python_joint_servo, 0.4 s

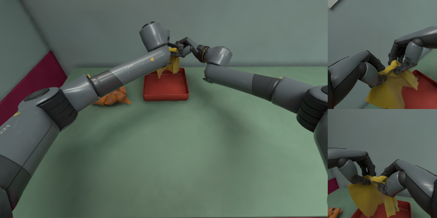R joints 70 46 -80 69 43 9 94, 791 -46 176, 21 82 -53, 93 0 38, 2, tips 18 39 122, 24 57 124, 6 57 124, -13 54 121. L joints 69 27 -58 73 20 -57 61, 787 -3 192, 42 -3 -91, -90 13 -42, 1, tips 16 -39 122, 24 -55 124, 6 -56 125, -13 -51 121. Torso joints 582. Base. Head 0 49. Camera 128 -1 534, 66 0 -75, 0 -100 0
right.servo_j([1.219, 0.806, -1.404, 1.197, 0.750, 0.149, 1.645])
right.gripper.move(0.002)
right.move_thumb(0.018, 0.039, 0.122)
right.move_index(0.024, 0.057, 0.124)
right.move_middle(0.006, 0.057, 0.124)
right.move_ring(-0.013, 0.054, 0.121)
left.servo_j([1.208, 0.472, -1.020, 1.273, 0.344, -0.992, 1.057])
left.gripper.move(0.001)
left.move_thumb(0.016, -0.039, 0.122)
left.move_index(0.024, -0.055, 0.124)
left.move_middle(0.006, -0.056, 0.125)
left.move_ring(-0.013, -0.051, 0.121)
torso.move(0.582)
base.move(0.000, 0.000, 0.000)
head.move(-0.001, 0.849)

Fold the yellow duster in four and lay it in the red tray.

right.servo_j([1.272, 0.663, -1.539, 0.922, 0.784, 0.311, 1.682])
right.gripper.move(0.000)
right.move_thumb(0.018, 0.045, 0.119)
right.move_index(0.024, 0.052, 0.122)
right.move_middle(0.006, 0.054, 0.123)
right.move_ring(-0.013, 0.054, 0.120)
left.servo_j([1.220, 0.396, -1.045, 1.091, 0.287, -0.860, 1.078])
left.gripper.move(0.000)
left.move_thumb(0.019, -0.053, 0.117)
left.move_index(0.023, -0.046, 0.120)
left.move_middle(0.006, -0.051, 0.122)
